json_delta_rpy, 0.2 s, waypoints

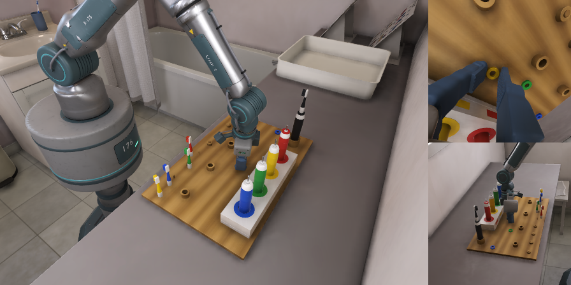R 581 4 26, -4 24 -97, -13 96 24, 23. Camera 667 -602 616, -21 73 -65, 96 28 0

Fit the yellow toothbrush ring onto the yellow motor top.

{"arm": {"position": {"x": 0.2, "y": 1.4, "z": -5.1}, "rotation": {"roll": 0.2, "pitch": 0.1, "yaw": 0.1}, "grip": 0.20}}
